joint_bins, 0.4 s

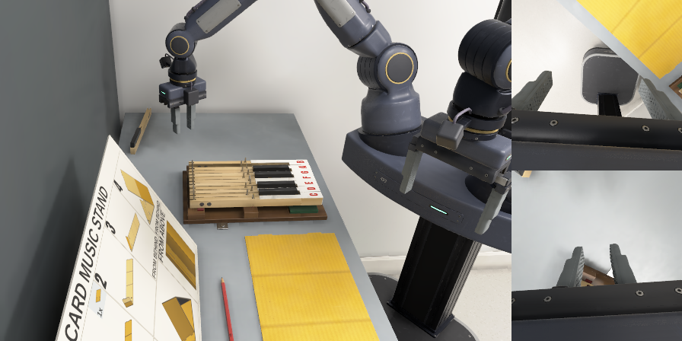R joints 29 35 -22 85 -2 48 46, 396 -545 877, 0 1 -100, -100 1 0, 32. L joints -26 19 -9 99 -17 68 24, 428 145 1057, 0 0 -100, 0 -100 0, 110. Torso joints 530. Base. Camera 1021 337 1444, -60 -59 -54, -73 68 7

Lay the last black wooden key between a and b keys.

153 160 128 55 145 166 163 75 128 128 128 128 128 127 128 255 129 128 128 128
